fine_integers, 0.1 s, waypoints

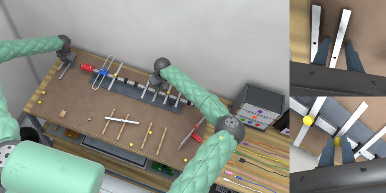R 859 77 142, 0 0 -100, -87 50 0, 15. L 775 674 28, 0 0 -100, 15 -99 0, 32. Camera 48 -202 1455, 47 21 -86, 50 -86 7
85906,7717,14196,-15712,27179,-45,1482,77457,67378,2789,31283,2406,22,3209

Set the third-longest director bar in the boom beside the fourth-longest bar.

85911,7772,13805,-15576,27260,-44,0,77426,67337,2758,31312,2370,-66,3209
